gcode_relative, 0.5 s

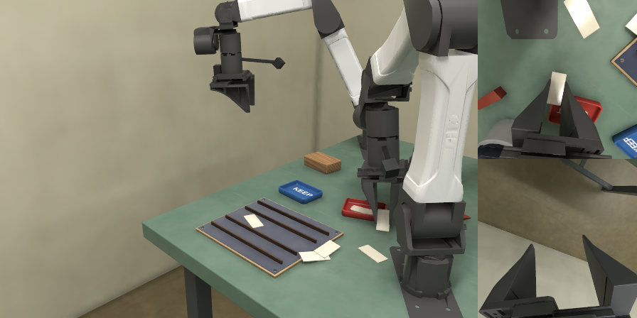R 399 -296 915, -4 0 -100, 3 100 0, 75. L 97 137 820, -9 16 -98, 97 -19 -12, 21. Camera 237 858 1212, 16 -92 -37, -99 -16 -2

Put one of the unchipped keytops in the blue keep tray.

T2 G91 G1 X31.1 Y-31.0 Z40.4 A5.0 B-3.9 C-7.5 S19.1
